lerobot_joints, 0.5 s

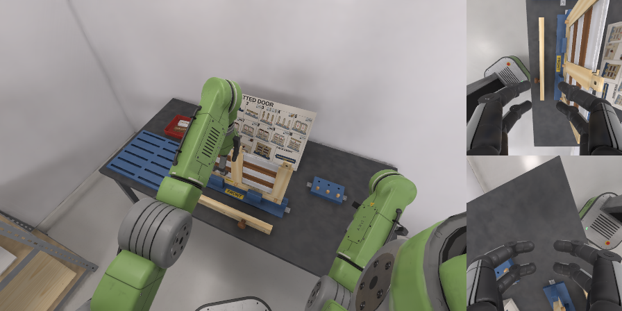R joints 45 -24 48 87 119 140 -47, 300 -465 918, -5 -10 -99, -57 82 -5, 25, tips 18 -20 131, 18 20 131, -18 20 130, -18 -20 131. L joints -29 12 79 20 124 143 -63, 519 -51 1079, 0 0 -100, 82 -58 0, 40, tips 18 28 146, 18 -28 147, -18 -28 147, -18 28 147. Torso joints 797. Base. Head -9 52. Camera 105 -18 1637, 61 -9 -78, -15 -99 0
{"right_j1.pos": 45.4, "right_j2.pos": -23.8, "right_j3.pos": 48.1, "right_j4.pos": 87.2, "right_j5.pos": 118.9, "right_j6.pos": 140.3, "right_j7.pos": -47.0, "right_grip.pos": 20, "right_thumb_x.pos": 18.4, "right_thumb_y.pos": -20.3, "right_thumb_z.pos": 130.7, "right_index_x.pos": 18.4, "right_index_y.pos": 20.4, "right_index_z.pos": 130.6, "right_middle_x.pos": -18.4, "right_middle_y.pos": 20.0, "right_middle_z.pos": 130.5, "right_ring_x.pos": -18.4, "right_ring_y.pos": -20.1, "right_ring_z.pos": 130.5, "left_j1.pos": -29.1, "left_j2.pos": 12.0, "left_j3.pos": 78.6, "left_j4.pos": 20.1, "left_j5.pos": 123.7, "left_j6.pos": 143.1, "left_j7.pos": -62.6, "left_grip.pos": 32, "left_thumb_x.pos": 18.5, "left_thumb_y.pos": 28.2, "left_thumb_z.pos": 146.5, "left_index_x.pos": 18.4, "left_index_y.pos": -27.9, "left_index_z.pos": 146.7, "left_middle_x.pos": -18.4, "left_middle_y.pos": -27.5, "left_middle_z.pos": 147.2, "left_ring_x.pos": -18.4, "left_ring_y.pos": 28.1, "left_ring_z.pos": 147.0, "t1.pos": 797.0, "forward.pos": 0.0, "left.pos": 0.0, "turn_left.pos": 0.0, "pan.pos": -8.6, "tilt.pos": 51.6}

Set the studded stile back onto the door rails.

{"right_j1.pos": 45.8, "right_j2.pos": -23.7, "right_j3.pos": 48.0, "right_j4.pos": 87.1, "right_j5.pos": 119.2, "right_j6.pos": 140.1, "right_j7.pos": -47.1, "right_grip.pos": 19, "right_thumb_x.pos": 18.4, "right_thumb_y.pos": -20.5, "right_thumb_z.pos": 130.2, "right_index_x.pos": 18.4, "right_index_y.pos": 20.3, "right_index_z.pos": 130.6, "right_middle_x.pos": -18.4, "right_middle_y.pos": 19.3, "right_middle_z.pos": 130.5, "right_ring_x.pos": -18.4, "right_ring_y.pos": -20.3, "right_ring_z.pos": 130.6, "left_j1.pos": -29.4, "left_j2.pos": 12.1, "left_j3.pos": 78.6, "left_j4.pos": 20.0, "left_j5.pos": 123.5, "left_j6.pos": 143.2, "left_j7.pos": -62.4, "left_grip.pos": 32, "left_thumb_x.pos": 18.4, "left_thumb_y.pos": 28.3, "left_thumb_z.pos": 146.4, "left_index_x.pos": 18.4, "left_index_y.pos": -28.4, "left_index_z.pos": 146.6, "left_middle_x.pos": -18.4, "left_middle_y.pos": -27.0, "left_middle_z.pos": 147.1, "left_ring_x.pos": -18.4, "left_ring_y.pos": 28.2, "left_ring_z.pos": 146.9, "t1.pos": 797.0, "forward.pos": -4.9, "left.pos": -10.2, "turn_left.pos": 1.2, "pan.pos": -8.6, "tilt.pos": 51.6}
